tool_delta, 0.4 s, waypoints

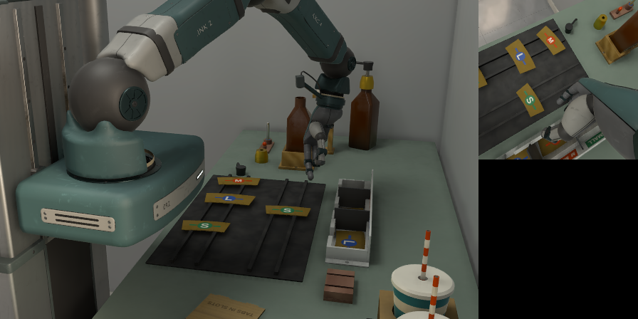R 168 433 1201, -5 68 -73, -20 71 67, 38, tips 15 11 125, 15 83 125, 6 43 74. Base. Camera 526, 0 33 95, 100 0 0

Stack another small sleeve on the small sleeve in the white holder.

R542511510511560572501t500500500i500500500m500500500 B500500500
